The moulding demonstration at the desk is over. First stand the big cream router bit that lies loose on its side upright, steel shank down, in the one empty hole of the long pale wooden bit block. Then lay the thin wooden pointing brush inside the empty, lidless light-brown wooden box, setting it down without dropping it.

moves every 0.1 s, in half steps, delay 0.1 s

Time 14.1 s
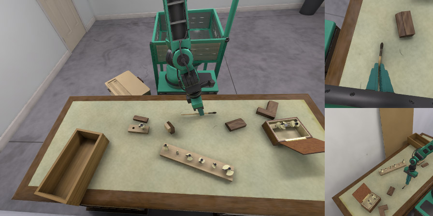C552 R547672374531595500501500400005e510520431

R499458501
hold
hold
hold
R486474498500502500500
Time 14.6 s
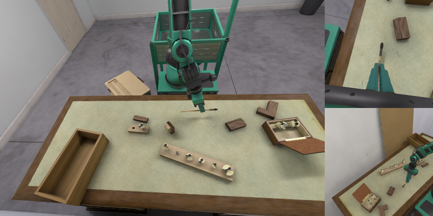C552 R547666374531595500501500400005e517518440

R470450489500506500500
R448432477500514500500
R427426467500524500500
R412430461500530500500
R401444454501534499500
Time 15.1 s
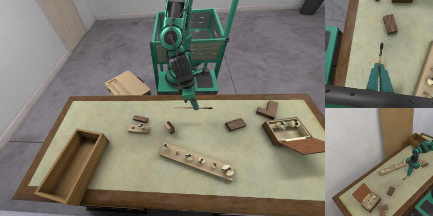C552 R534651368530595496487499401005e525517449

R393464449501536499500
R385478448500540500500
R385490448499542501500
R382496445499544501500
R384498446499544501500
